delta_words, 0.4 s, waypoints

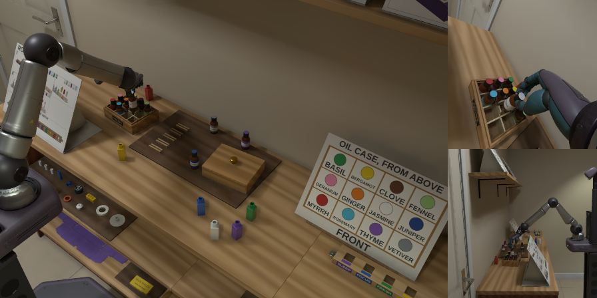R -353 1068 1511, -1 97 23, -6 -23 97, 14, tips 15 32 125, 24 61 126, 6 62 125, -10 43 56, -22 42 51. Base. Camera 1207, 1 67 74, 100 -2 0

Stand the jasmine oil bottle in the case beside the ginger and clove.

R down 48 near 1 tipaway 0 close 14t504518494i498490497m500494497r500500500l501500500 B500500500
